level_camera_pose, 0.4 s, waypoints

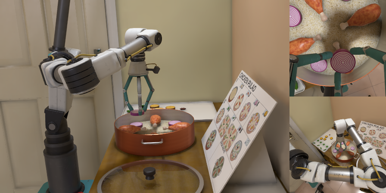R -46 416 1375, -3 100 -1, -84 -3 -54, 49, tips 0 -19 199, 31 18 199, -32 18 199. Base. Camera 549, -2 25 97, 100 7 0
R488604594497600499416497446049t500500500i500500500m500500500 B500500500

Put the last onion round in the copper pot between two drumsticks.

R482609576497600498426497432034t500504499i493496499m506496498
